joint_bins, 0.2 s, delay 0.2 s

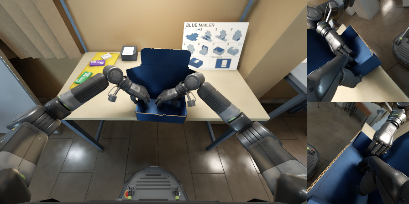R joints 48 28 -47 91 75 -77 -43, 469 -71 797, 0 0 -100, 8 100 0, 54, tips 15 13 124, 21 84 125, 4 80 125, -13 81 122, -27 84 109. L joints 62 33 -62 91 84 -71 -49, 482 77 819, 10 5 -99, 8 99 6, 16, tips 15 -39 122, 20 -70 125, 4 -70 124, -13 -69 121, -27 -72 109. Torso joints 255. Base. Head 0 49. Camera 104 2 1336, 60 0 -80, 0 -100 0

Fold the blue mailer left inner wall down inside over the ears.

128 128 128 128 128 128 128 144 128 128 128 128 128 128 128 128 128 128 128 128 128 128 128 120 132 136 125 141 134 114 0 128 128 128 128 128 128 128 128 128 129 129 128 128 128 128 128 128 128 128 128 128
